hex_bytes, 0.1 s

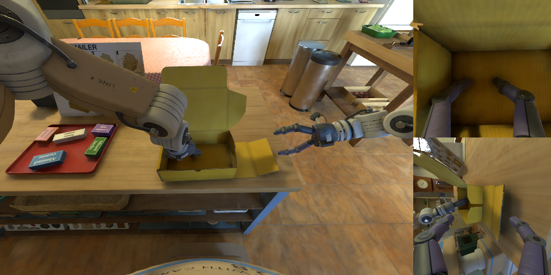R 246 398 330, -90 43 8, 44 90 3, 105, tips 0 -61 146, 0 60 147. L -81 462 321, -1 93 38, 100 -2 6, 38, tips 0 28 148, 0 -26 147. Base. Head 0 48. Camera 482, 0 75 67, 100 0 0

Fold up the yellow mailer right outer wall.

8008008008008008002A8800800800800800800800800800800800800A76800800800800800800800800800800800
